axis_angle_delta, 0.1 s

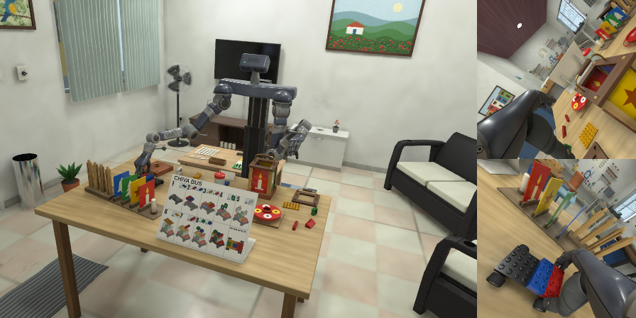R 633 -459 48, 1 -1 -100, 100 -4 1, 57, tips 15 10 124, 24 82 125, 6 82 124, -10 43 56, -22 42 51. L 340 373 246, 47 15 -87, -87 28 -42, 96, tips 15 12 123, 21 -106 124, 4 -106 125, -13 -107 122, -28 -104 102. Base. Camera 2126 676 906, -88 -31 -37, -36 93 6

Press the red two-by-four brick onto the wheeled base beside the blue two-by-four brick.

right position: -0.2 0.2 -1.7; rotation: 0.45 0.89 0.02 1.0; gripper: 4.2; thumb: 0.4 4.6 -1.4; index: -0.1 -2.2 -0.3; middle: 0.0 -2.0 -0.4; ring: 0.0 0.0 0.1; little: 0.0 0.0 0.0
left position: 0.2 -0.1 0.0; rotation: 0.67 0.74 0.00 0.2
base: 0.0 0.0 0.0
